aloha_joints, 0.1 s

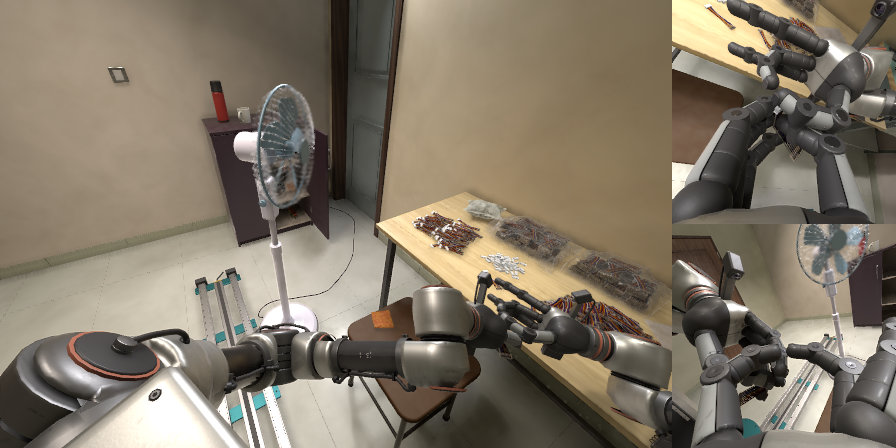R joints 82 24 -130 68 35 72 148, 612 -8 928, -23 97 7, 93 24 -27, 4, tips 0 -12 129, 23 102 129, 0 10 130, -23 102 130. L joints 35 15 -58 121 11 -78 152, 584 -27 903, 65 -47 -60, -29 -88 37, 0, tips 0 0 140, 23 -4 147, 0 -12 149, -23 2 144. Torso joints 636. Base. Camera 122 53 1386, 67 49 -55, 59 -81 0
[0.604, 0.264, -1.005, 2.111, 0.200, -1.356, 2.656, 0.00, 0.000, 0.000, 0.140, 0.023, -0.004, 0.147, 0.000, -0.012, 0.149, -0.023, 0.002, 0.144, 1.434, 0.412, -2.265, 1.186, 0.605, 1.248, 2.587, 0.04, 0.000, -0.012, 0.129, 0.023, 0.102, 0.129, 0.000, 0.010, 0.130, -0.023, 0.102, 0.130, 0.636, 0.000, 0.000, 0.000]

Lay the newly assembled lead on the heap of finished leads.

[0.617, 0.265, -0.996, 2.122, 0.200, -1.363, 2.654, 0.00, 0.000, -0.017, 0.129, 0.023, 0.010, 0.139, 0.000, 0.009, 0.139, -0.023, 0.010, 0.140, 1.419, 0.416, -2.265, 1.184, 0.599, 1.252, 2.571, 0.05, 0.000, -0.014, 0.128, 0.023, 0.103, 0.129, 0.000, 0.010, 0.131, -0.023, 0.103, 0.128, 0.636, 0.000, 0.000, 0.000]
